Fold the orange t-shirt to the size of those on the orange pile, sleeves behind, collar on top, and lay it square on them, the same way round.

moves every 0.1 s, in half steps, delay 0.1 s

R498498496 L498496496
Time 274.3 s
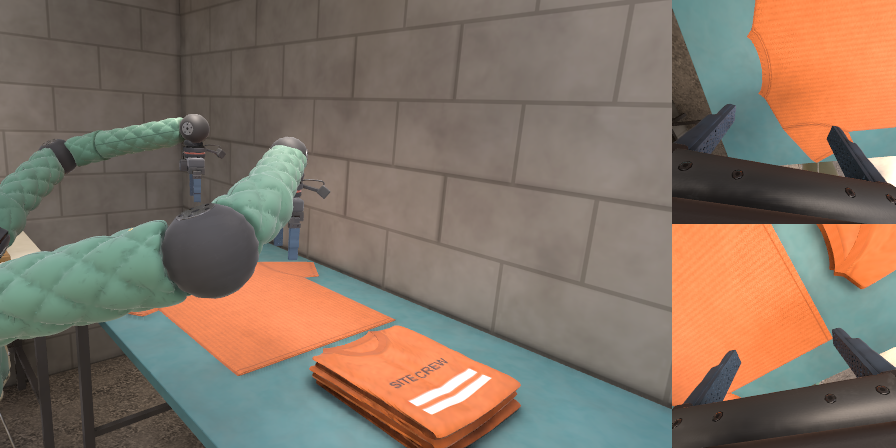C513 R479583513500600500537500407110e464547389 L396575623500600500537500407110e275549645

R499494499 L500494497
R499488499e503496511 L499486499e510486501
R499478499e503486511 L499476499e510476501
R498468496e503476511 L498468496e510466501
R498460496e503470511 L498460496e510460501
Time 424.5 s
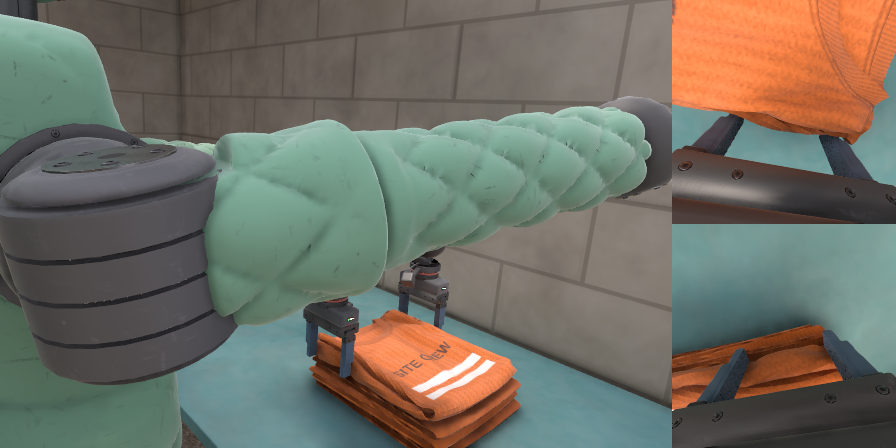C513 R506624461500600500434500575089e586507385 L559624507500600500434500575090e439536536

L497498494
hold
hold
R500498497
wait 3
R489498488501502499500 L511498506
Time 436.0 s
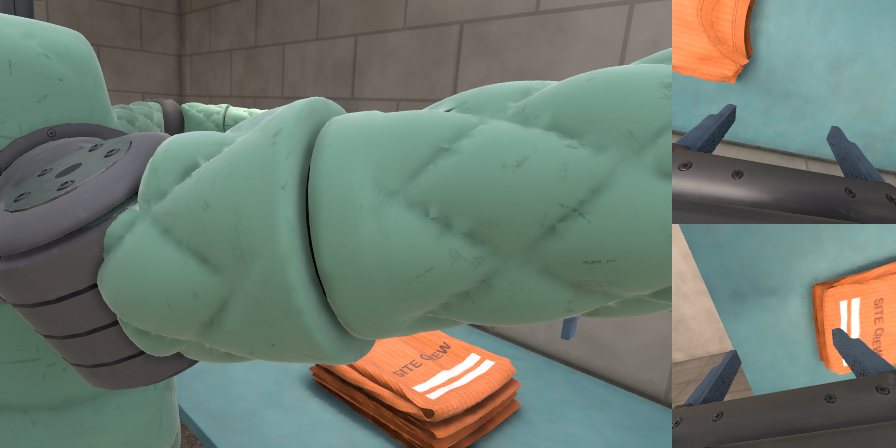C513 R572570401500600500434500575110e593493278 L522570540500600501434500575109e395513545

hold
R496496498 L496494498
R496496501
L497496500
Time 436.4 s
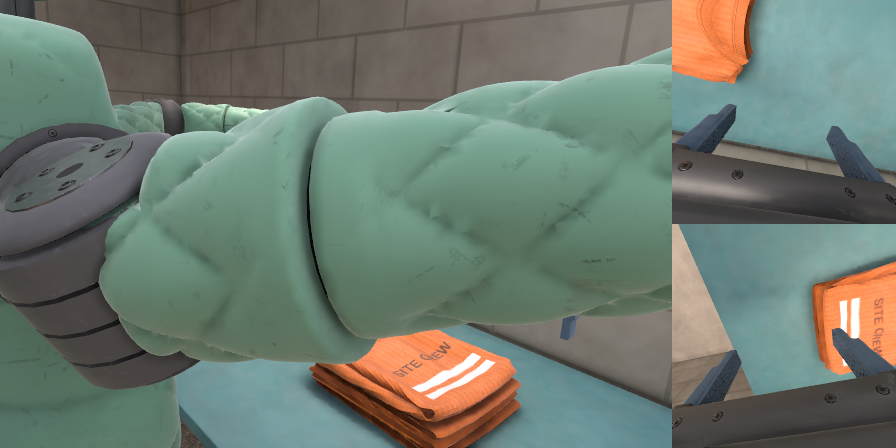C513 R572570401500600500434500575110e593492278 L522570540500600501434500575109e395513545

R497498500
hold
hold
hold
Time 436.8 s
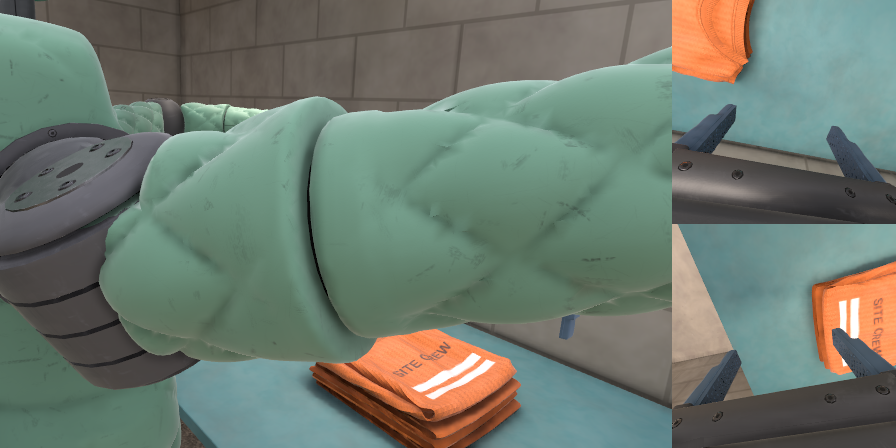C513 R571570401500600500434500575110e593492278 L522570540500600500434500575109e395513545

hold
hold
hold
hold
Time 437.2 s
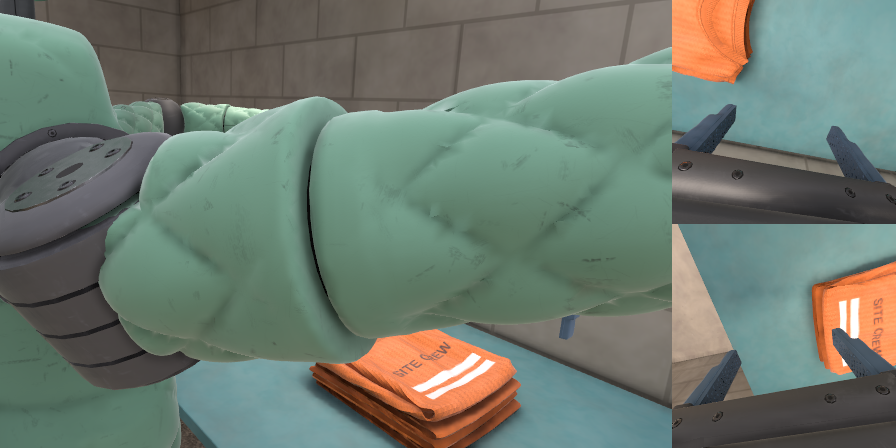C513 R571570401500600500434500575110e593492278 L522570540500600501434500575109e395513545

hold
hold
hold
hold
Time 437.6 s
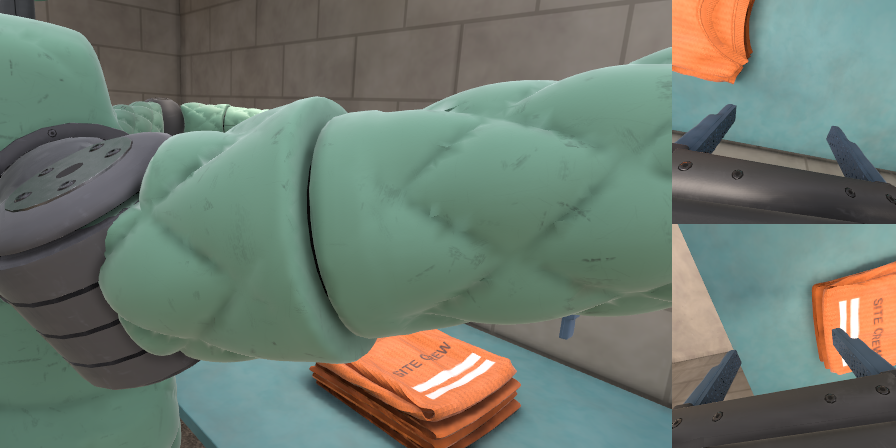C513 R571570401500600500434500575110e593492278 L522570540500600501434500575109e395513545

done
